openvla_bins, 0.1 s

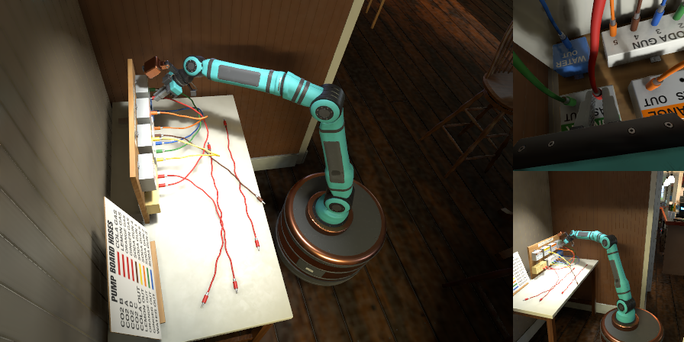R -427 -321 1421, -81 47 35, 23 81 -55, 13. Camera 1229, 12 -58 -81

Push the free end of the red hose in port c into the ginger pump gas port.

126 128 127 128 128 128 0
